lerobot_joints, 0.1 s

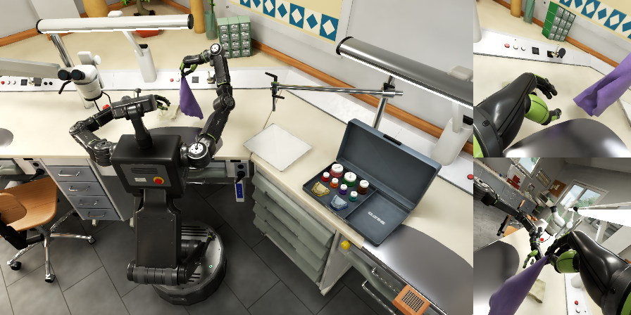R joints 99 19 -47 41 126 -98 -55, 537 -75 345, -9 50 -86, -14 85 51, 0, tips 17 55 118, 25 57 126, 5 44 119, -10 43 56, -22 42 51. L joints 74 52 -70 104 87 -35 64, 541 74 138, -6 -85 -53, -100 7 1, 30, tips 15 -24 124, 24 -69 125, 6 -69 125, -10 -40 66, -21 -39 60. Torso joints 353. Base. Camera -938 -536 1235, 69 10 -71, 8 -99 -6
{"right_j1.pos": 99.4, "right_j2.pos": 18.6, "right_j3.pos": -47.0, "right_j4.pos": 40.7, "right_j5.pos": 125.9, "right_j6.pos": -98.5, "right_j7.pos": -54.8, "right_grip.pos": 0, "right_thumb_x.pos": 16.8, "right_thumb_y.pos": 54.9, "right_thumb_z.pos": 118.4, "right_index_x.pos": 25.1, "right_index_y.pos": 56.7, "right_index_z.pos": 125.6, "right_middle_x.pos": 4.8, "right_middle_y.pos": 44.2, "right_middle_z.pos": 119.4, "right_ring_x.pos": -10.4, "right_ring_y.pos": 43.1, "right_ring_z.pos": 56.1, "right_little_x.pos": -21.9, "right_little_y.pos": 41.7, "right_little_z.pos": 51.0, "left_j1.pos": 74.1, "left_j2.pos": 52.4, "left_j3.pos": -69.8, "left_j4.pos": 103.9, "left_j5.pos": 87.4, "left_j6.pos": -34.7, "left_j7.pos": 64.1, "left_grip.pos": 31, "left_thumb_x.pos": 15.1, "left_thumb_y.pos": -24.2, "left_thumb_z.pos": 124.3, "left_index_x.pos": 24.1, "left_index_y.pos": -69.1, "left_index_z.pos": 125.2, "left_middle_x.pos": 6.3, "left_middle_y.pos": -68.8, "left_middle_z.pos": 125.1, "left_ring_x.pos": -9.9, "left_ring_y.pos": -40.4, "left_ring_z.pos": 66.4, "left_little_x.pos": -21.4, "left_little_y.pos": -39.2, "left_little_z.pos": 59.5, "t1.pos": 353.2, "forward.pos": 0.0, "left.pos": 0.0, "turn_left.pos": 0.0}

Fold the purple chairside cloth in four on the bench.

{"right_j1.pos": 99.4, "right_j2.pos": 18.5, "right_j3.pos": -47.0, "right_j4.pos": 40.6, "right_j5.pos": 125.9, "right_j6.pos": -98.5, "right_j7.pos": -54.9, "right_grip.pos": 0, "right_thumb_x.pos": 19.8, "right_thumb_y.pos": 73.0, "right_thumb_z.pos": 106.5, "right_index_x.pos": 20.5, "right_index_y.pos": 39.3, "right_index_z.pos": 117.6, "right_middle_x.pos": 5.0, "right_middle_y.pos": 39.0, "right_middle_z.pos": 116.7, "right_ring_x.pos": -10.5, "right_ring_y.pos": 43.4, "right_ring_z.pos": 55.9, "right_little_x.pos": -21.1, "right_little_y.pos": 40.8, "right_little_z.pos": 51.8, "left_j1.pos": 74.1, "left_j2.pos": 52.4, "left_j3.pos": -69.8, "left_j4.pos": 103.9, "left_j5.pos": 87.3, "left_j6.pos": -34.7, "left_j7.pos": 64.1, "left_grip.pos": 31, "left_thumb_x.pos": 14.4, "left_thumb_y.pos": -24.7, "left_thumb_z.pos": 124.3, "left_index_x.pos": 24.1, "left_index_y.pos": -69.0, "left_index_z.pos": 125.3, "left_middle_x.pos": 6.3, "left_middle_y.pos": -68.7, "left_middle_z.pos": 125.1, "left_ring_x.pos": -10.0, "left_ring_y.pos": -40.4, "left_ring_z.pos": 66.5, "left_little_x.pos": -21.2, "left_little_y.pos": -39.2, "left_little_z.pos": 59.6, "t1.pos": 353.2, "forward.pos": -0.2, "left.pos": 0.0, "turn_left.pos": 0.0}
